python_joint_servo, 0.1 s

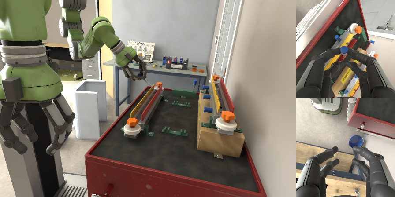R joints 49 -14 92 36 117 152 60, 358 -519 1100, -1 0 -100, 99 14 -1, 35, tips 19 -26 147, 18 26 147, -18 25 147, -18 -25 147. L joints -46 -27 69 77 95 126 24, 468 19 1099, 59 30 -75, 59 48 65, 9, tips 18 9 145, 18 -16 146, -18 -5 146, -18 4 145. Torso joints 839. Base. Camera 583 -791 1315, -9 92 -37, 99 12 5
right.servo_j([0.856, -0.249, 1.605, 0.633, 2.037, 2.645, 1.042])
right.gripper.move(0.035)
right.move_thumb(0.019, -0.026, 0.147)
right.move_index(0.018, 0.026, 0.147)
right.move_middle(-0.018, 0.025, 0.147)
right.move_ring(-0.018, -0.025, 0.147)
left.servo_j([-0.811, -0.474, 1.196, 1.351, 1.666, 2.200, 0.415])
left.gripper.move(0.009)
left.move_thumb(0.018, 0.009, 0.145)
left.move_index(0.018, -0.016, 0.146)
left.move_middle(-0.018, -0.005, 0.146)
left.move_ring(-0.018, 0.004, 0.145)
torso.move(0.839)
base.move(0.000, 0.000, 0.000)

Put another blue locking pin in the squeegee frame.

right.servo_j([0.856, -0.249, 1.604, 0.633, 2.038, 2.644, 1.042])
right.gripper.move(0.036)
right.move_ring(-0.018, -0.026, 0.147)
left.servo_j([-0.932, -0.494, 1.122, 1.425, 1.605, 2.206, 0.667])
left.gripper.move(0.000)
left.move_thumb(0.018, -0.019, 0.128)
left.move_index(0.018, 0.024, 0.121)
left.move_middle(-0.018, 0.031, 0.118)
left.move_ring(-0.018, -0.033, 0.117)
